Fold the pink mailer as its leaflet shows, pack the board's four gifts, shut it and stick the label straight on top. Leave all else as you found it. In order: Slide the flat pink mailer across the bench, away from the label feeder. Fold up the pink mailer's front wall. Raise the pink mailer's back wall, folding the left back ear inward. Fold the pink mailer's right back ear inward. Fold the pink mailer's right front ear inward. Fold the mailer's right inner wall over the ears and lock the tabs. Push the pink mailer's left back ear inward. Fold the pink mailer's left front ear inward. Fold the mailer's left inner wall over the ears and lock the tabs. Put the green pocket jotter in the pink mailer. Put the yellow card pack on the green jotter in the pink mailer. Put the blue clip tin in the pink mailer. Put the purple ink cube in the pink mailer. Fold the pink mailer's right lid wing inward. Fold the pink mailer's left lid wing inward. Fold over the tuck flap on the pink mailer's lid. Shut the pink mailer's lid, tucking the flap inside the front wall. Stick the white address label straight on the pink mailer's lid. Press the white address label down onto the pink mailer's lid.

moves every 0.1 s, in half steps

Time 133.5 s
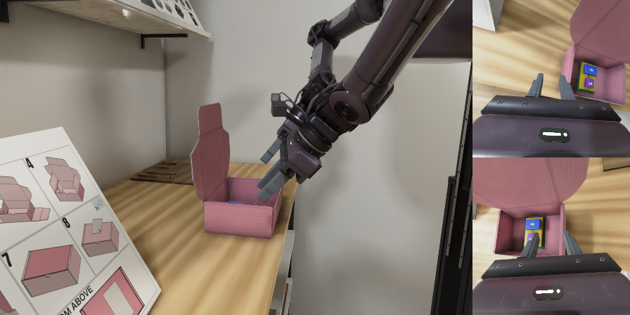C512 R519554493437577490511522597049e576464572 L511555422441577525511477597032e547464333

B502513479
hold
hold
hold
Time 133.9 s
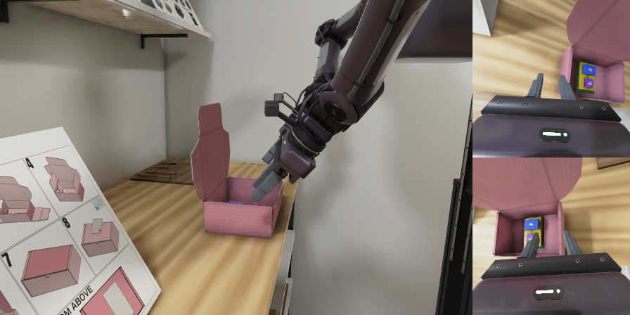C512 R520554493436577492514522596049e580464570 L510555423442577527514477596032e542465333

hold
hold
hold
R495492518496498495460 L509504517492504493503
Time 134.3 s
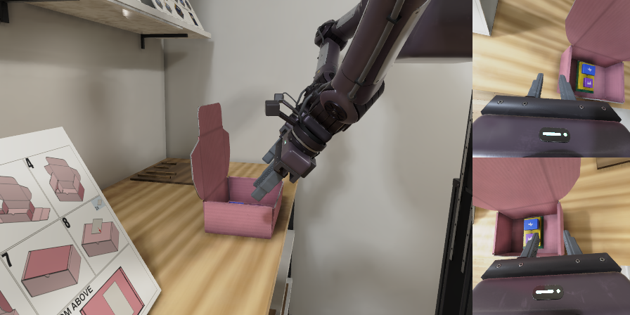C512 R520554493436577492514522596049e580464570 L510555423442577527514477596032e543464333

R486486541490496490460 L516508537484506488500
R484484553486496488460 L517508544480508487500e477548545
R483484555486496488500 L515510543478508486500e485570551
R482480556485494485500 L513516539477508487500e493588570
